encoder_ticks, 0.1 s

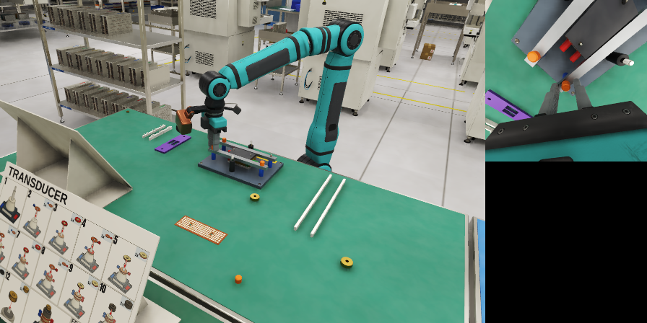R joints 53 -7 116 0 71 -2, 367 -399 874, 0 0 -100, 77 63 0, 29. Camera 1453 -149 1460, -86 -11 -50, -16 99 6
2646,1964,3374,2050,2854,2026,29

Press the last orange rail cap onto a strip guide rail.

2643,1959,3357,2049,2872,2029,29
